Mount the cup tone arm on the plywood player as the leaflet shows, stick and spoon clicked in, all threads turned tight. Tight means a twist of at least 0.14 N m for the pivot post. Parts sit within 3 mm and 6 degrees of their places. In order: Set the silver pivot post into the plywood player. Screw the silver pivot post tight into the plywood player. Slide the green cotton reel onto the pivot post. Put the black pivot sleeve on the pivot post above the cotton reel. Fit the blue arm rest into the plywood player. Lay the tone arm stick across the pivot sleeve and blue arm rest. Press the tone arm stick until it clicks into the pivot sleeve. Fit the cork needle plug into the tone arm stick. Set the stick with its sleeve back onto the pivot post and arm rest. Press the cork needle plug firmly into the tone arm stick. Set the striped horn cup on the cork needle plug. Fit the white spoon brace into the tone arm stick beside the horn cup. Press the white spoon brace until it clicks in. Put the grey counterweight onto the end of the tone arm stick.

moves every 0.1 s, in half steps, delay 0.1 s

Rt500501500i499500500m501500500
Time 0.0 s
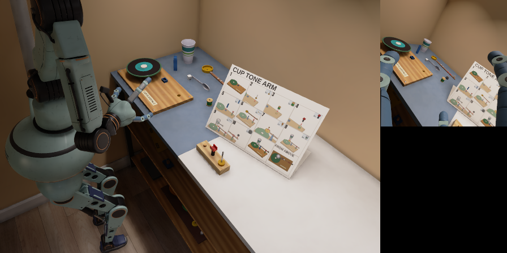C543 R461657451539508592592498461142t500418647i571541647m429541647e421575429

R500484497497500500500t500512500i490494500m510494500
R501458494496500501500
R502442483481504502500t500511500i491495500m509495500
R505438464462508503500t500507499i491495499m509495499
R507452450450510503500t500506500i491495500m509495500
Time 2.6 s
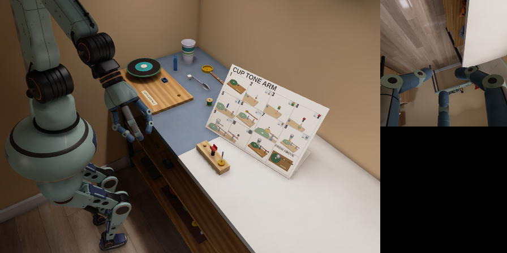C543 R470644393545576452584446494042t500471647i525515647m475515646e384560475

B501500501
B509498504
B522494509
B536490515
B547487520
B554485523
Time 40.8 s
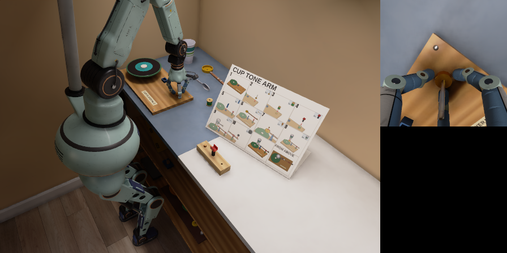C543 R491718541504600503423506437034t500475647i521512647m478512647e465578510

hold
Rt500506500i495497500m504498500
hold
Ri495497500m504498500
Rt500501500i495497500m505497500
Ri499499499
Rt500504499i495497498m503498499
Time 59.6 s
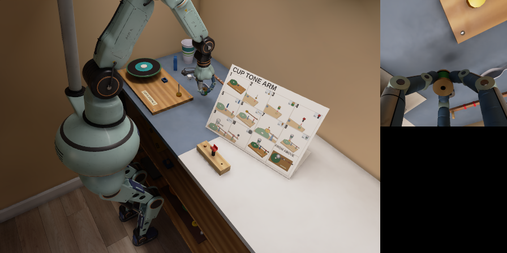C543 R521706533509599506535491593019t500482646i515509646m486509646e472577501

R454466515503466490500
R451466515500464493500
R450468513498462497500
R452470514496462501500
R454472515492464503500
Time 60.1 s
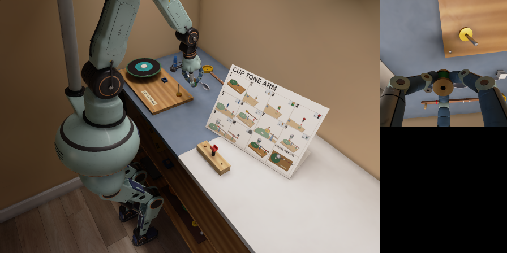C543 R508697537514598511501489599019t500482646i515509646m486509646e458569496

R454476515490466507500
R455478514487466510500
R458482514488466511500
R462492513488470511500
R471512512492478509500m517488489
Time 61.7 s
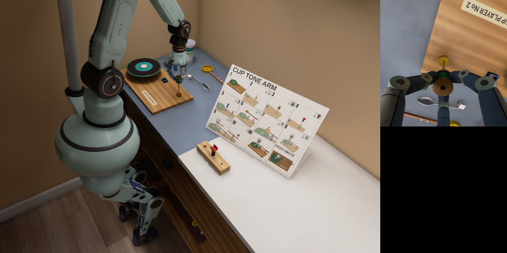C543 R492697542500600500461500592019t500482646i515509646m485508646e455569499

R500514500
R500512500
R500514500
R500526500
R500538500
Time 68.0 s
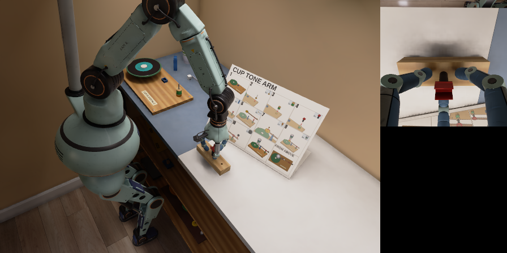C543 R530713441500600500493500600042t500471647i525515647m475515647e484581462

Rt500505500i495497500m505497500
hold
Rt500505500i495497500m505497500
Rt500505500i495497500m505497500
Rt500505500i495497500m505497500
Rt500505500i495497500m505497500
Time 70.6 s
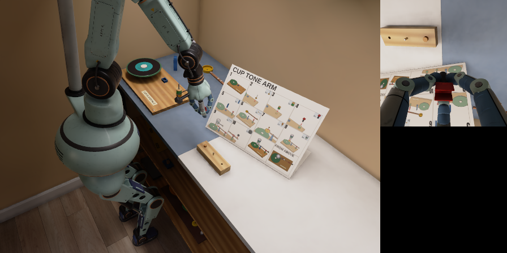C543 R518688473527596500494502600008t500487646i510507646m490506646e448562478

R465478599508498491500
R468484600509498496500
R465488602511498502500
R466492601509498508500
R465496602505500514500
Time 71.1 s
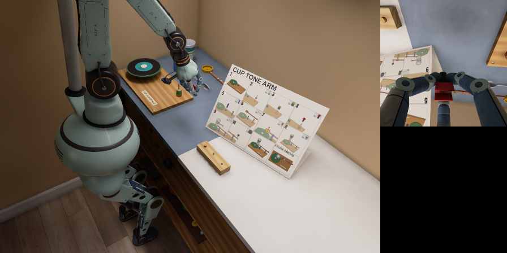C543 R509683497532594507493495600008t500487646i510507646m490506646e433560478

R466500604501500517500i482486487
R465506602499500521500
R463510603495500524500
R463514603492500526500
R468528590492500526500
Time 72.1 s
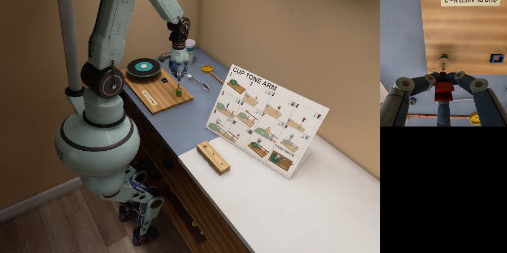C543 R492695542501600501495499600008t500487646i510506646m490506646e453567497

hold
hold
R502504499501496502500
R502506499503494500500
R500508500506494501500
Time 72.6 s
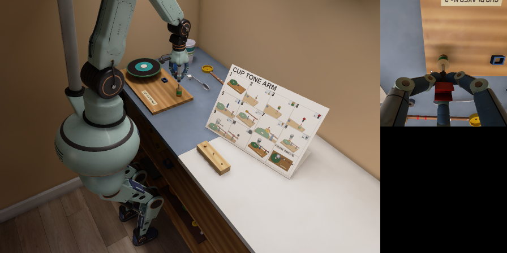C543 R492696541500600501493499600008t500487646i510506646m490505646e454568498

R500508500506492501500
R499508498506492501500
R500506500504494499500
R500504500
hold
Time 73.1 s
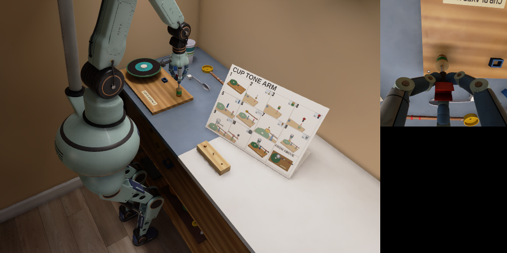C543 R492697541500600506487494599008t500487646i510506646m490505646e455568498

hold
hold
Rt500516491i483485487
R499502498
R497508500501500502500
R498514501
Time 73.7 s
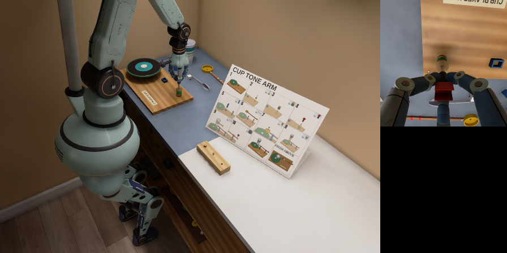C543 R491698541500600506487494599008t500487646i510506646m490505646e455568498

R500522500
R500528500
R500530500
R500530500
R500518500
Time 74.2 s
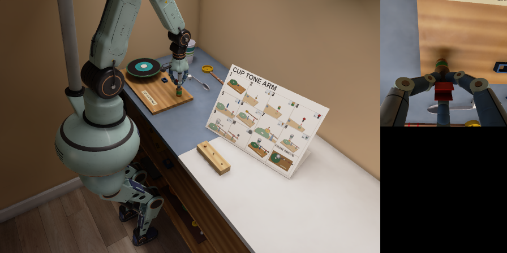C543 R491705541499600506487494599008t500487646i510505646m490505646e458571501

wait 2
Rt500512494i486489491m514491491
Rt500504498i495496497m505497497
Rt500499500i501500500m499500500
Rt500497500i503502500m497502500
Rt500495500i504502500m496502500
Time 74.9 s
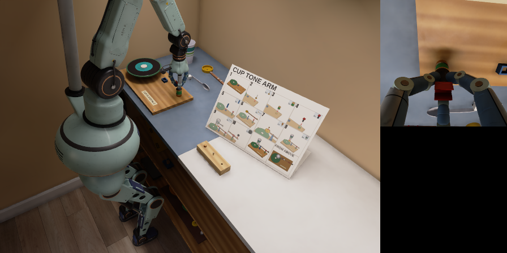C543 R491706541499600506487494599010t500485647i511506647m489506647e460572502

Rt500484499i515509499m485509499
Rt500487500i513508500m487508500
Rt500491500i510506500
hold
Rm499501500
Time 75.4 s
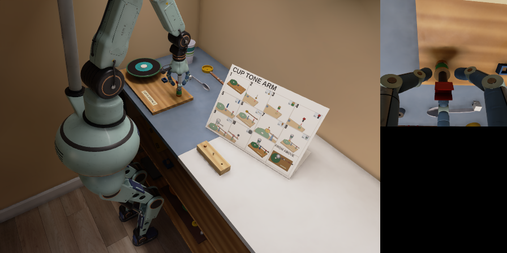C543 R491706541499600506487494599041t500471646i525514647m475514646e460572502

hold
hold
R500482500t500498500i501501500m498501500
R500460500
R500440503i501501500
R498428511503502498500
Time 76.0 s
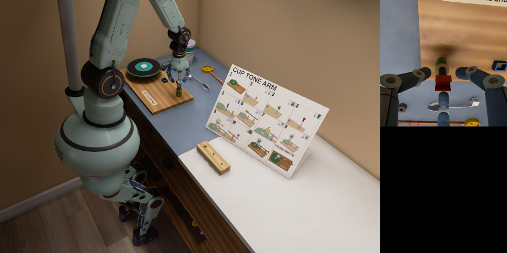C543 R491700542499600506487494599045t500469647i526515647m473515647e457570500

R496428531511506492500
R493436553518510487500
R492448572523512485500
R492464582526514485500
R491474590526516488500
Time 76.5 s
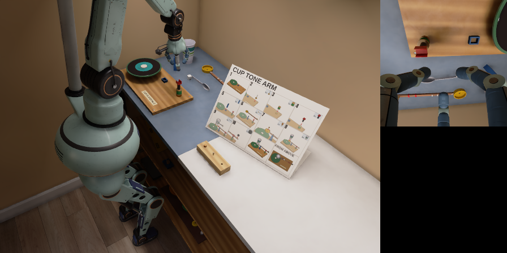C543 R490684553509598518493482598046t500469647i526515647m473516647e446564491

R490480596522516493500
R491490600514516502500
R493500600504516509500
R493510596491516514500
R493518590481514517500
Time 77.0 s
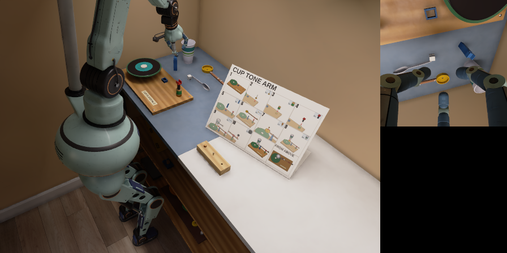C543 R488680582515595529510469595046t500469647i526515647m473516647e448567500

R495524582475514517500
R497528572474512515500
R498542560477510513500
R498554550478508511500
R498556534485506507500
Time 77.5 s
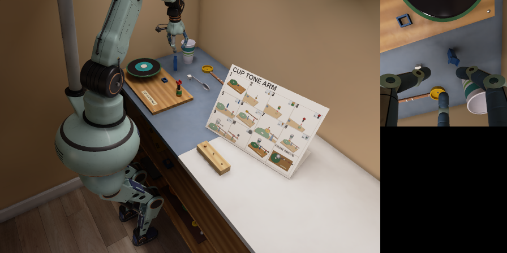C543 R486689601502600505523495597046t500469647i526515647m473516647e456583525

R499548516
R500528503
hold
hold
hold
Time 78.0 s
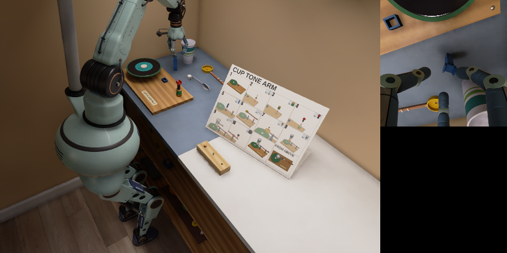C543 R485697604500600500525500597046t500469647i526515647m473516647e458592534

R501500502500508500500
R501502504500516500500
R500504507500520500500
R500506507500522500500
R499506506500524500500
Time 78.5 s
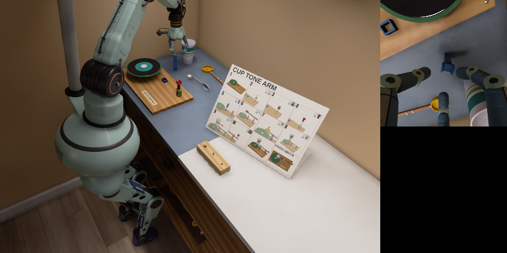C543 R486698605500600500537500593046t500469647i526515647m473516647e459592535

R499506506500522500500
R502514506500522500500
R502526506500520500500
R501542504500512500500
R500552500
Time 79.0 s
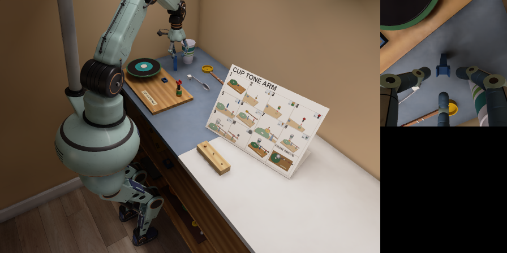C543 R486701607500600500553500585046t500469647i526515647m473516647e459595537

R500544500
R499530498
R500514500
hold
R500500500
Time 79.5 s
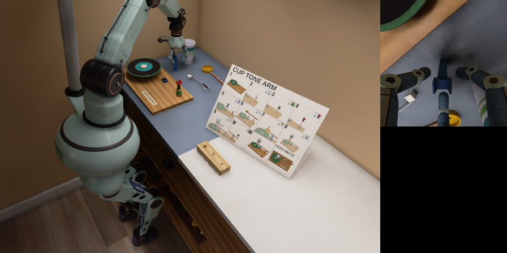C543 R486711607500600500555500584046t500469647i526515647m473516647e461600540

hold
Rt500505500i495497500m504498500
hold
Rt500505500m504498500
Rt500505500i495497500m504497500
Rt500505500i495497500m504497500
Rt500505500i495497500m504497500
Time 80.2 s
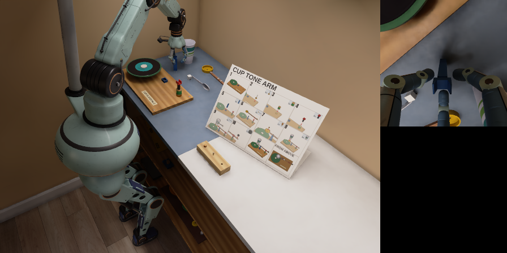C543 R486711607500600500555500584033t500475647i521512647m478513647e461600540

Rt500505500i495497500m504498500
Rt500505500i495497500m504498500
Rt500505500i495497500m504498500
Rt500505500i495497500m504498500
Rt500505500i495497500m505498500
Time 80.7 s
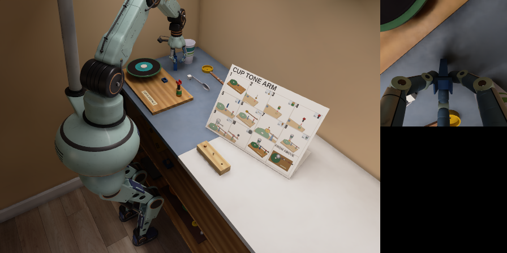C543 R486711607500600500555500584019t500483647i514508647m483510647e461600540

Rt500499500i499499499m505498500
Rt500499500m505497500
Rm505497500
Rm505497500
Rm505497500
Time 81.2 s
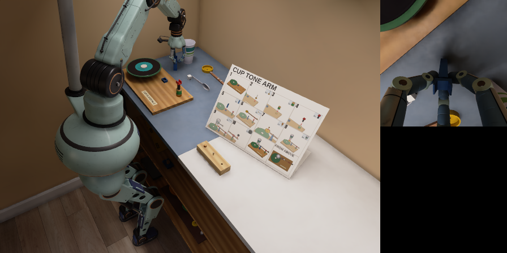C543 R486711607500600500555500584014t500483647i513508647m489507647e461600540

Rm505497500
Rt500502499
Rt500505498i495497498m504497497
Rt500507497i492495496m505497496
R500496500
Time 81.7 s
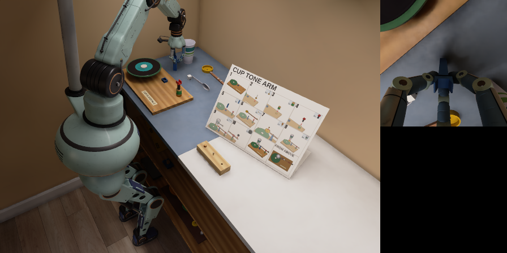C543 R486711607500600500555500584009t500483647i513508647m494504647e461600540

R499476496503502500500t500507497i493495496
R497454490504508499500i493494496
R493448465510524497500m505497497
R486454442518542497500
R484462429519550498500i493493496
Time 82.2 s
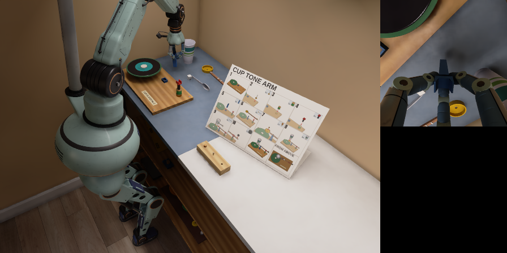C543 R485702602502600506565494576007t500485646i511508646m495503646e459592534

R483472425516552501500
R484480427506552508500
R487484430499552516500
R490490437492546526500t500508497i492492495m506496496
R492494443486540538500m507496496
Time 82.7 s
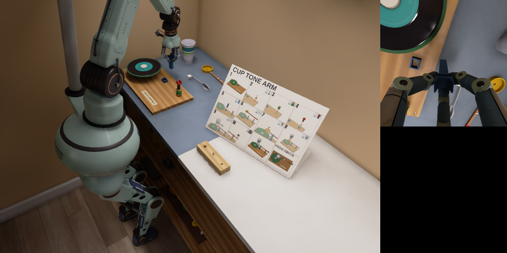C543 R481696584501599514592493539007t500485646i511508646m495503646e454576516

R494502449481534542500
R496510458482528539500i492491494
R497524472487520530500
R498534484492512516500
R498526491496504508500
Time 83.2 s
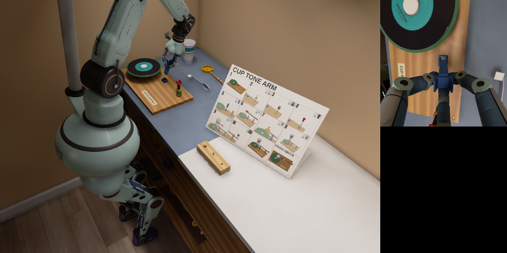C543 R478698571470595504595529508007t500485647i511507646m495503646e462579515

hold
R500500500500500500500
Ri492491495m506497497
hold
R498508497508498501500
R495514494515496503500
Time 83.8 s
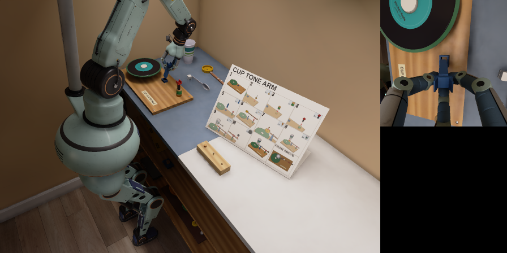C543 R478701570468595503595531506007t500485647i512507646m496503646e464581517

R496514495511496504500
R499510498
R498508501501500502500m505498497
R500504500
R502502499
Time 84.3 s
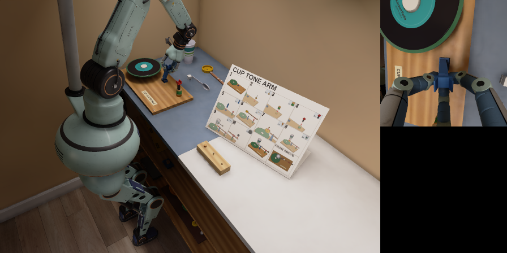C543 R478704569466594509594533511007t500485647i512507646m496503646e465581516

R504502499
R503500500500500497500
R498498501500500493500
R491498502498500484500t501509496i491491494m504498497
R486498501497500477500
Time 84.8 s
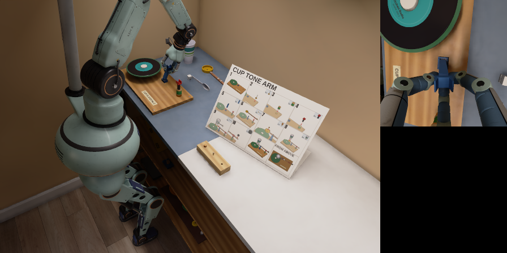C543 R478704569468594509594531511007t500485647i512507646m496503646e465581516

R483498501498500474500
R486500501498500474500
R484500502498500474500t501506497i494493496m501499500
R484502502498500474500
R490506503
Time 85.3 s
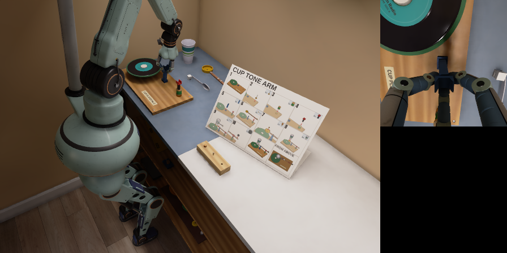C543 R475704569488599508599511510007t500485647i512507646m495503645e456576514

R496510501499500496500i492492495
R500510500
R498510501
R498506501
R500502500
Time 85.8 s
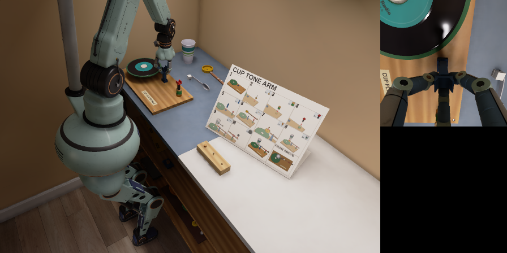C543 R473706570497600507599502510007t500485647i511507646m495504646e455576516

hold
hold
Rt500505498i495494497m501500499
Rt500502499i498498499
Rt500499500i501501500m499501500
Rt500497500i503501500m497502500
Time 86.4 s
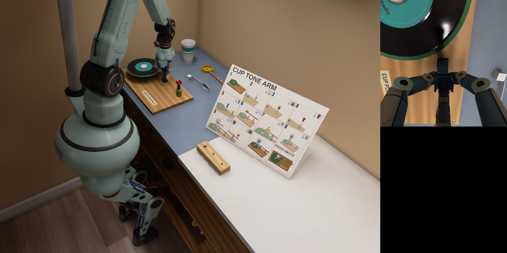C543 R473707570497600507599502510008t500484647i512508646m495504646e455576516

Rt500495500i504502500m495503500
Rt500483499i515508499m481511500
Rt500486500i512507500
Rt500492500i510505500m485508501
hold
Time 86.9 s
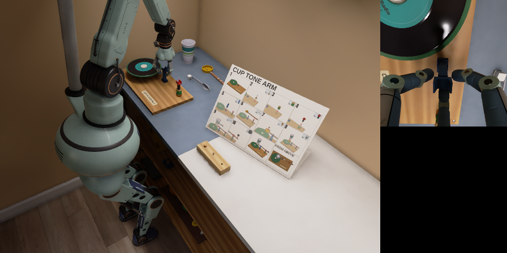C543 R473707570497600507599502510035t500471646i522514646m482511646e455576516

Ri501500500
R500498500
R500486500
R500472500
R500462500
